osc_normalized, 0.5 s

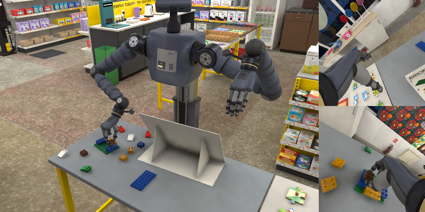R 413 -185 61, 17 8 -98, 97 -17 15, 15, tips 18 25 124, 17 65 125, 7 45 63, -10 43 56, -22 42 51. L 381 477 443, 0 0 -100, -100 0 0, 96, tips 15 12 123, 21 -106 124, 4 -106 125, -13 -107 122, -28 -104 102. Base. Camera 1286 760 907, -73 -51 -45, -56 83 -2

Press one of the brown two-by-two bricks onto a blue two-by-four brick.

[0.000, 0.000, -0.058, -0.010, 0.007, -0.013, 1.00, 0.000, 0.000, 0.000, 0.000, 0.000, 0.000, 0.000, 0.000, 0.000, 0.000, 0.000, 0.000, 0.000, 0.000, 0.000, 0.000, 0.000, 0.000, 0.000, 0.000, 0.000, -1.00, 0.000, 0.000, 0.000, 0.000, 0.000, 0.000, 0.000, 0.000, 0.000, 0.000, 0.000, 0.000, 0.000, 0.000, 0.000, 0.000, 0.000, 0.000]
